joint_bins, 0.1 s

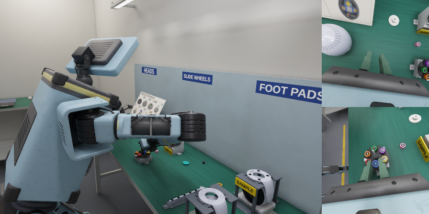R joints 120 41 -117 123 -100 23 -2, 401 -25 74, 6 70 -71, 100 -8 0, 19. L joints 80 63 -64 136 -132 81 60, 452 247 94, 49 -8 -87, -16 -99 0, 23. Torso joints 410. Base. Camera -130 -927 578, 56 79 -24, 82 -57 1

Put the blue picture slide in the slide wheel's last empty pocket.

127 128 128 127 127 127 128 30 128 128 128 128 128 128 128 53 128 128 128 128
